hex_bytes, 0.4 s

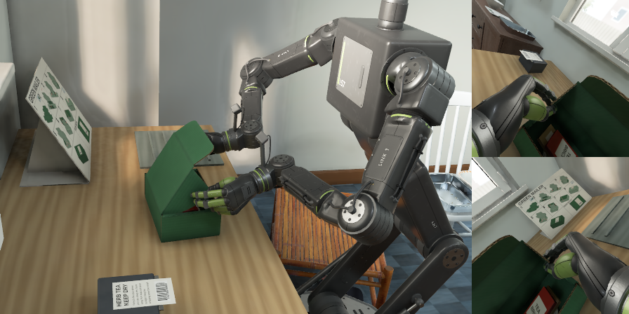R -114 618 1300, -63 34 -70, -74 0 67, 3, tips 14 38 124, 25 56 127, 6 55 125, -10 43 56, -22 42 51. L -45 620 1091, -92 34 17, 19 2 98, 2, tips 15 -39 124, 24 -56 126, 6 -55 126, -10 -43 56, -22 -41 51. Base. Camera 739, 3 42 91, 100 -7 0

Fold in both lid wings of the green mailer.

8198037F8800800800ABF8017168047FA9137ED8018E68028037E28377FA7F48337FF7FE805800800800FFF800800800800800800800800800800800800800800800800800800
